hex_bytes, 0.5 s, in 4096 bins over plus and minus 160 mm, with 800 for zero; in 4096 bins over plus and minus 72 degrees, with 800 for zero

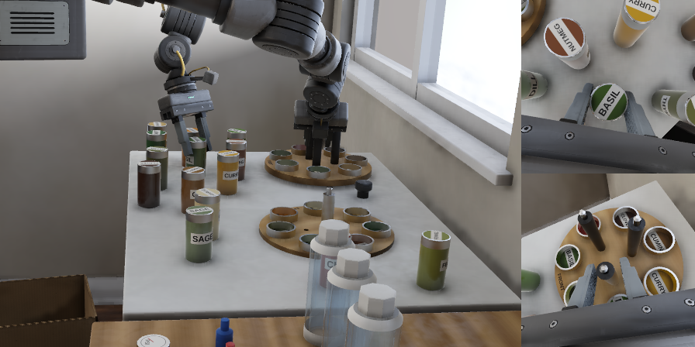R 148 433 1641, 3 73 68, 100 0 -5, 34. L -114 448 1584, 30 90 -31, -71 0 -70, 43. Camera 514, 2 30 95, 100 -5 0

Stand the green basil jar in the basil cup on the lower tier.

9D27A859A7FE7F680A6BB9B26F151A800800800AD7
